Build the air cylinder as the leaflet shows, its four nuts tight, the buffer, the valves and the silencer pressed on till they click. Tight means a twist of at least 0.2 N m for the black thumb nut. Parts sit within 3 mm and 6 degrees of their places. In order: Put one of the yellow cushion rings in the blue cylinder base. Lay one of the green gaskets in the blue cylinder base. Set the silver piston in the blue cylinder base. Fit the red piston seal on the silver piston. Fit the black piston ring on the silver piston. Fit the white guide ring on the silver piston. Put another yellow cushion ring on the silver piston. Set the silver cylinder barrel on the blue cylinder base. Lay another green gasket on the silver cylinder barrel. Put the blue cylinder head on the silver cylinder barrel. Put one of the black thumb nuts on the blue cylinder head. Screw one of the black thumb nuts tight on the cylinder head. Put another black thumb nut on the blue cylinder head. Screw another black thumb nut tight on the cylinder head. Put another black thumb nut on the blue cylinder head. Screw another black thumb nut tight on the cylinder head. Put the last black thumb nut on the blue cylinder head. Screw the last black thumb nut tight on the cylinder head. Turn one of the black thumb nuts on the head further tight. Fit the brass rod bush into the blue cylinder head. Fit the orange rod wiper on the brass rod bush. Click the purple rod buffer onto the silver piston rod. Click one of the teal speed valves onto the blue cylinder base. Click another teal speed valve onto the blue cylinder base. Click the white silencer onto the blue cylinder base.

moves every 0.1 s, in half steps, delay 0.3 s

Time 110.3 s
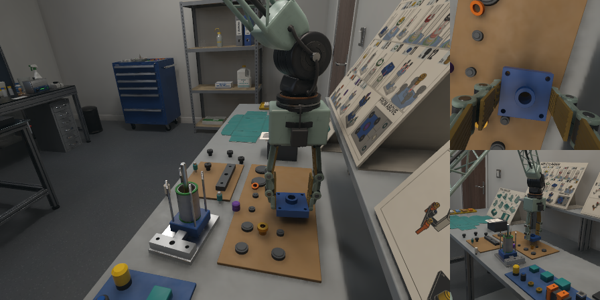C524 R535595381500600500599500486076e449433359

R477426497500506500500
R462410498501508502500
R448398497501508502500
R441396496499508503500
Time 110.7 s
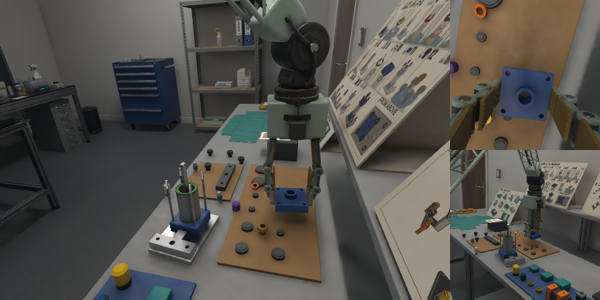C524 R534590381501600500599499485076e447430358

R438400495500508504500
R437402496498508505500
R430412494500508504500
R416428494500510504500
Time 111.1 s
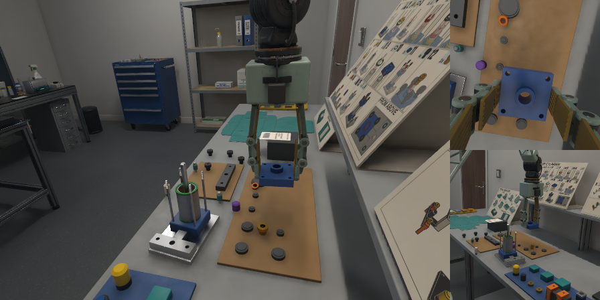C524 R523569380502600500598498478076e434414356

R400456492500510504500
R389482493500508504500
R385500493498508505500
R387502492498508505500
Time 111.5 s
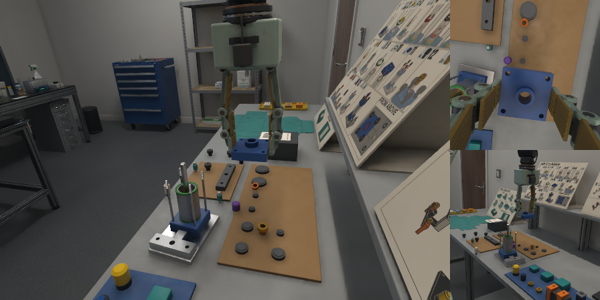C524 R508553379502600501596498472076e417400353

R394504493498508505500
R405506493500506504500
R430506494500506504500
R456502496
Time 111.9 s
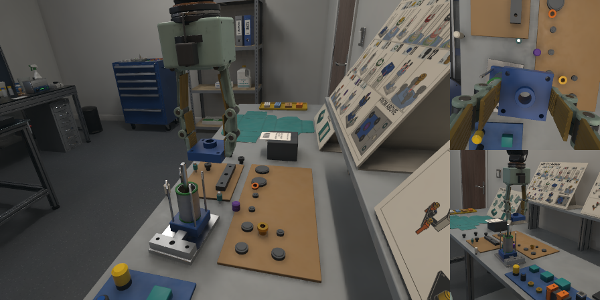C524 R485553377502600500594498466076e402389351

R479500498
hold
hold
hold
